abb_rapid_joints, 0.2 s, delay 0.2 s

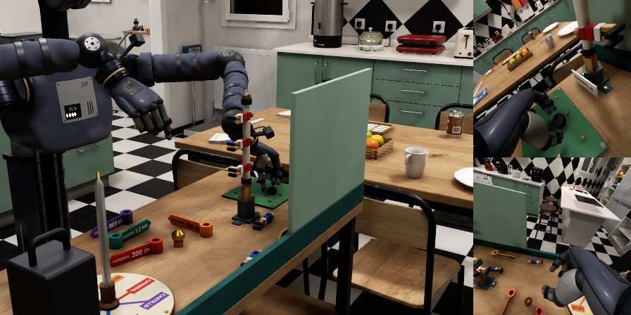R joints 116 50 -98 111 -101 64 -95, 560 -130 292, 7 40 -91, 98 -17 0, 17, tips 15 24 124, 15 70 125, 7 44 74, -10 40 66, -21 39 60. L joints 95 42 -115 98 63 -94 147, 560 308 45, 14 -2 -99, -10 -100 0, 39, tips 15 -20 124, 23 -74 125, 6 -74 125, -10 -40 66, -22 -39 60. Torso joints 654. Base. Camera 1373 -966 600, -56 77 -30, 81 59 0
T_ROB_R: MoveAbsJ [116.1,49.8,-98.4,111.3,-101.2,64.0,-94.7], vmax, fine, tool0;
T_ROB_R: g_MoveTo 17.4;
T_ROB_R: Set_thumb [14.7,24.2,124.1];
T_ROB_R: Set_index [15.0,69.6,125.5];
T_ROB_R: Set_middle [6.6,43.5,74.1];
T_ROB_R: Set_ring [-9.8,39.8,65.9];
T_ROB_R: Set_little [-21.5,39.2,59.7];
T_ROB_L: MoveAbsJ [95.4,42.1,-114.9,98.2,62.7,-93.7,146.7], vmax, fine, tool0;
T_ROB_L: g_MoveTo 39.5;
T_ROB_L: Set_thumb [15.3,-19.7,124.3];
T_ROB_L: Set_index [23.5,-74.4,125.3];
T_ROB_L: Set_middle [6.3,-74.0,125.3];
T_ROB_L: Set_ring [-9.7,-40.4,66.4];
T_ROB_L: Set_little [-21.6,-39.0,59.7];
Set_torso [653.8];
Set_base [0.0,0.0,0.0];

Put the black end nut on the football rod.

T_ROB_R: MoveAbsJ [115.8,49.9,-98.6,111.6,-101.7,63.7,-94.4], vmax, fine, tool0;
T_ROB_R: g_MoveTo 17.2;
T_ROB_R: Set_thumb [14.6,24.0,124.1];
T_ROB_R: Set_index [14.9,69.4,125.4];
T_ROB_R: Set_middle [6.5,43.2,73.8];
T_ROB_R: Set_ring [-9.9,39.9,66.0];
T_ROB_R: Set_little [-21.3,39.2,59.7];
T_ROB_L: MoveAbsJ [92.6,41.2,-115.2,95.7,60.8,-91.5,146.9], vmax, fine, tool0;
T_ROB_L: g_MoveTo 24.1;
T_ROB_L: Set_thumb [15.4,-27.3,124.3];
T_ROB_L: Set_index [23.5,-65.6,125.3];
T_ROB_L: Set_middle [6.3,-65.2,125.3];
T_ROB_L: Set_ring [-9.7,-40.4,66.5];
T_ROB_L: Set_little [-21.1,-38.9,59.3];
Set_torso [658.1];
Set_base [-0.2,0.0,0.0];
